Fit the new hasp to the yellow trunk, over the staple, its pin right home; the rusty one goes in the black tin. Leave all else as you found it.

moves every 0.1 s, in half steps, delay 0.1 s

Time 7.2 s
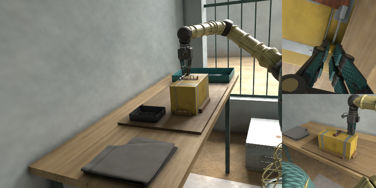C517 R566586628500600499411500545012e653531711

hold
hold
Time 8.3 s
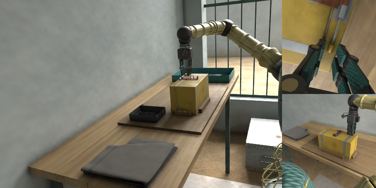C517 R565585628500600500411500545024e653531711

R501492497e500500500
R501476497e501494497
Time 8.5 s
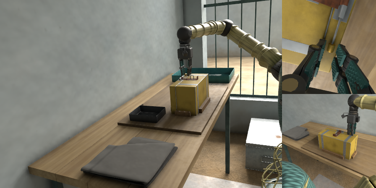C517 R565585628500600500411500545024e653531711

R506462486500500500488e502482490
R516456464e497472479
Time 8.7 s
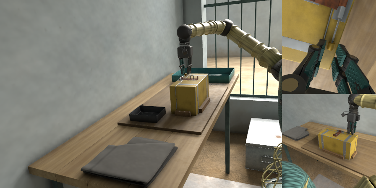C517 R565583628500600500411500545024e653531711

R522460440e492464470
R527472423e484460463
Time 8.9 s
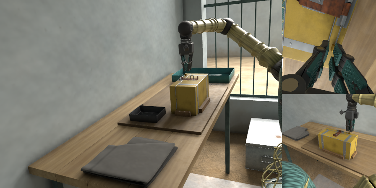C517 R568577623500600500411500545012e653528709

R531486412502498499500e480460459
R529498408e476462456
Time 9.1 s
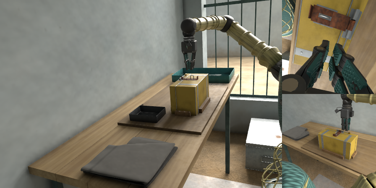C517 R570574617500600500411500545012e651524705

R523512414e475470459
R517526425e474478464
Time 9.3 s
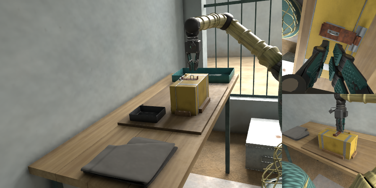C517 R574574604500600501410500544012e648520700

R510536448
R505538473
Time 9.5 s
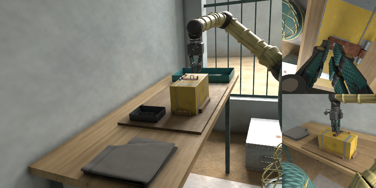C517 R575577597500600501410500544012e645517696

R501534493
R500530500
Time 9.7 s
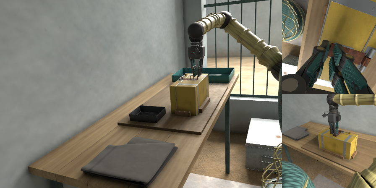C517 R576581595500600501410500544012e643517694

R502522499
R501512497
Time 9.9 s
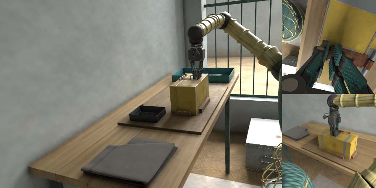C517 R576584595500600501410500544012e643518695

hold
hold
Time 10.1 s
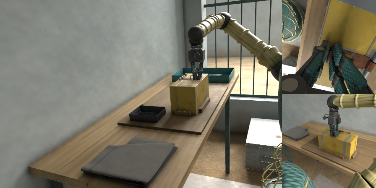C517 R576585595500600500410500544012e642518695

R499500498500500500488
hold
hold
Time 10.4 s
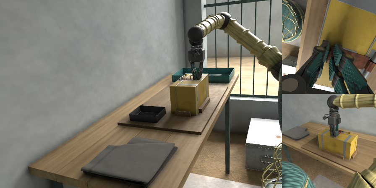C517 R576585595500600500410500544011e642518695

R502502499
R502498499
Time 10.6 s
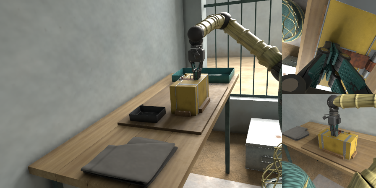C517 R576585595500600500410500544001e642518695

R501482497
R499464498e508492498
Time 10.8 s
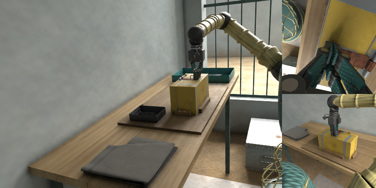C517 R576585595500600500410500544001e642518695

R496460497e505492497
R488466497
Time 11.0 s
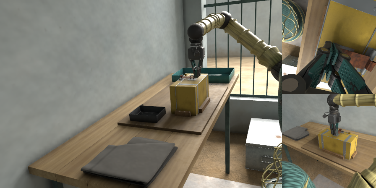C517 R576581595500600500410500544002e643517695

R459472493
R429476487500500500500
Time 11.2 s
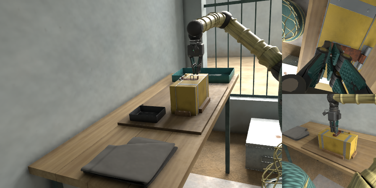C517 R574576595500600500410500544004e643516694

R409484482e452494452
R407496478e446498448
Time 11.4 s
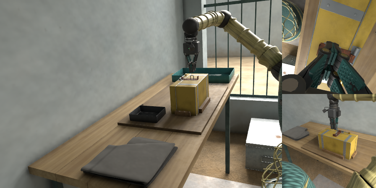C517 R567573594500600500410500544000e640515690

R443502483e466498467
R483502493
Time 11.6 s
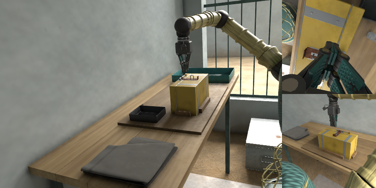C517 R556573592501600500410501544000e634515684

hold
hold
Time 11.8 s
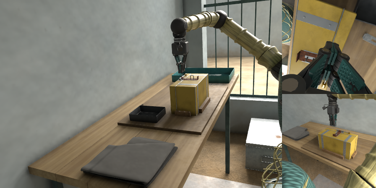C517 R554573591501600500410501544000e632515683

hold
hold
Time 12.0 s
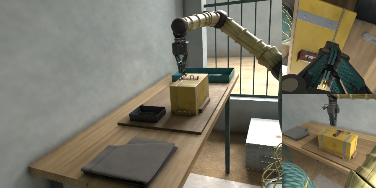C517 R554573591500600500410500544000e632515683

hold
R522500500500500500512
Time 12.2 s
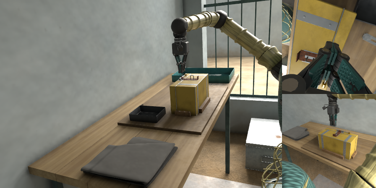C517 R554573591500600500410500544000e632515683

R546498502
R569500509
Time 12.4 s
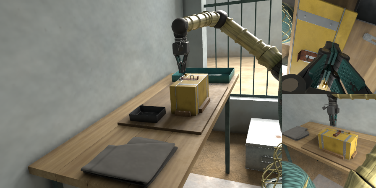C517 R556573591501600500410501544004e633515684

R581510512e543504543
R577528512e536512543
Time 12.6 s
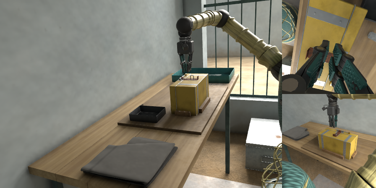C517 R563572592500600500410500544012e638514687

R561540511e528514535
R536540505
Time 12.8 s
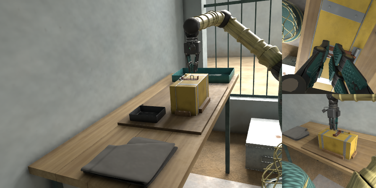C517 R572575594500600500410500544012e642515692

R513536500
R502532499
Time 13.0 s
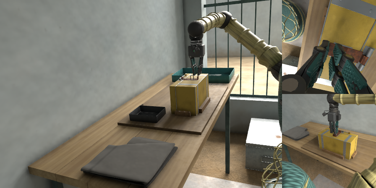C517 R576579595500600500410500544012e643517695

R502528499
R502516499
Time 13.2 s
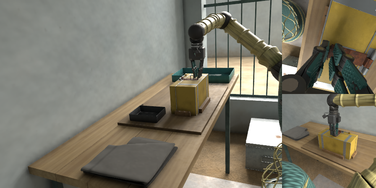C517 R576583595500600500410500544012e643518695

hold
hold
